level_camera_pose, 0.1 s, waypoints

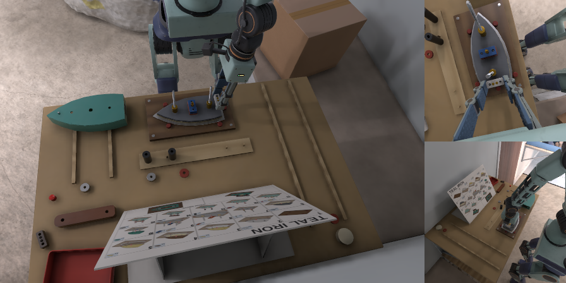R 71 670 496, -19 98 -5, -20 1 98, 41. Base. Camera 747, 7 89 46, 100 -7 0
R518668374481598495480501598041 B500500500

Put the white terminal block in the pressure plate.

R518670374481598496480500598031
